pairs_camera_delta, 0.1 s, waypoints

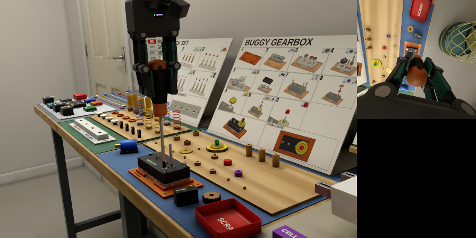R -37 -62 644, 6 97 24, -91 15 -38, 30. Camera 291, -6 -97 -24

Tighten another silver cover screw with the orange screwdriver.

position x=+1 y=+3 z=+3 rotation rx=+3.5 ry=+47.8 rz=+11.7 grip=-9
